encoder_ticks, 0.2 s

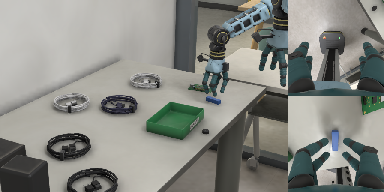R joints 38 102 -63 103 -86 65 -30, 340 -530 52, 0 0 -100, -84 -54 0, 31, tips 19 -24 131, 19 24 131, -19 24 131, -19 -24 131. L joints 109 6 -83 97 -70 96 3, 343 -65 283, 0 0 -100, 0 -100 0, 112, tips 19 66 131, 19 -66 131, -19 -66 131, -19 66 131. Torso joints 598. Camera 1026 1110 743, -22 -90 -38, -97 23 1
2486,3209,1334,3218,1071,2785,1702,31,19,-24,131,19,24,131,-19,24,131,-19,-24,131,3291,2121,1104,3151,1254,3145,2080,112,19,66,131,19,-66,131,-19,-66,131,-19,66,131,598

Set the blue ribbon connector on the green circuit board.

2477,3195,1325,3205,1063,2769,1701,31,19,-24,131,19,23,131,-19,23,131,-19,-23,131,3291,2121,1104,3150,1254,3145,2080,112,19,66,131,19,-66,131,-19,-66,131,-19,66,131,598
